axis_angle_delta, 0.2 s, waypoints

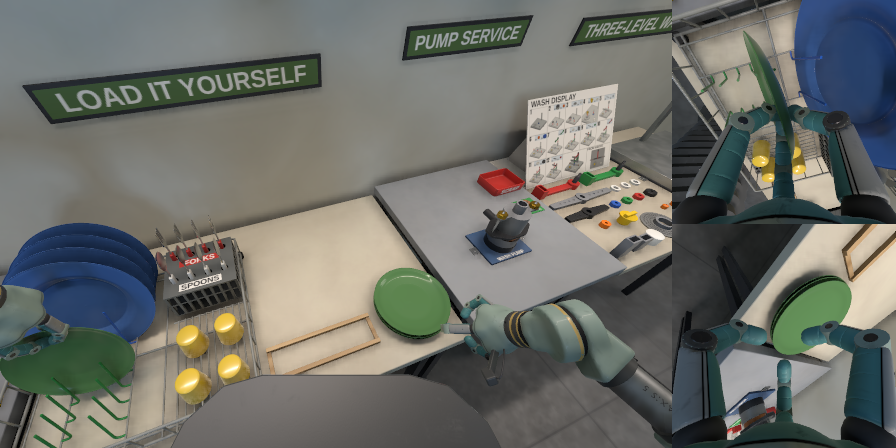R 380 -273 858, 41 29 -87, 71 50 50, 43, tips 0 -29 133, 25 15 132, -25 15 133. L 313 514 963, 9 12 -99, 81 57 14, 0, tips 0 12 146, 6 0 144, -2 -3 145. Base. Head 0 46. Camera 104 1 1473, 70 0 -72, 0 -100 0

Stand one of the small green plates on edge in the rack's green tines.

right position: 0.0 0.0 0.0; gripper: 4.2; thumb: 0.0 0.0 -0.1; index: 0.0 0.0 0.0; middle: 0.0 0.0 0.0
left position: -0.3 -0.1 -2.3; rotation: -0.06 1.00 -0.02 0.7; gripper: 3.7; thumb: 0.0 -2.4 -1.5; index: -3.3 1.5 -3.1; middle: 3.4 2.1 -4.0
base: 0.0 0.0 0.0
